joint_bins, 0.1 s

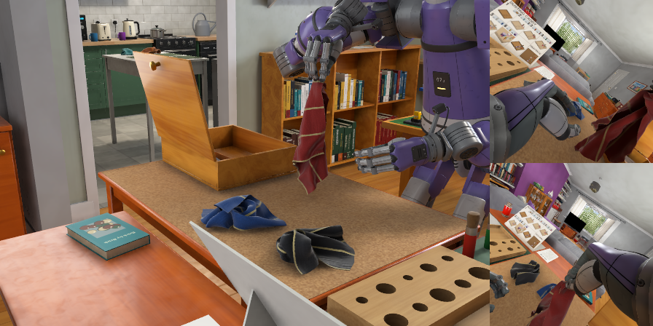R joints 82 34 -54 135 30 -93 56, 474 -25 1090, 32 12 -94, 89 31 35, 0, tips 14 42 124, 20 52 126, 4 55 124, -12 48 121. L joints 3 12 -3 123 49 -28 42, 439 85 922, 42 -87 -24, -90 -43 -1, 26, tips 15 -26 124, 21 -68 126, 4 -67 125, -12 -68 121. Torso joints 455. Base. Camera 1264 825 1239, -53 -79 -30, -83 56 -1

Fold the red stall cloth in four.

132 121 124 125 121 116 134 0 128 128 128 128 128 128 128 128 128 128 128 128 128 123 124 128 115 134 138 69 128 128 128 128 128 128 128 128 128 128 128 128 127 128 128 128
